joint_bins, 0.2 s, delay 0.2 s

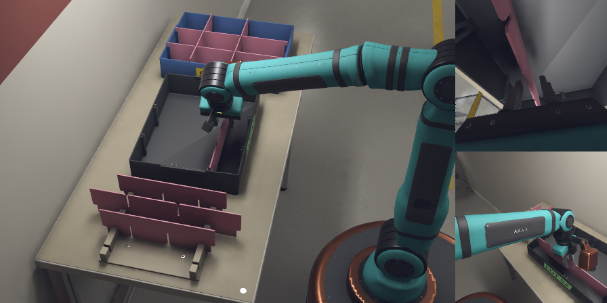R joints 6 -3 114 -24 67 90, 608 -147 67, 2 -38 -92, 100 5 1, 35. Camera 315 1070 1155, 16 -70 -69, -97 -23 0

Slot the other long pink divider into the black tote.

119 126 124 135 131 105 88
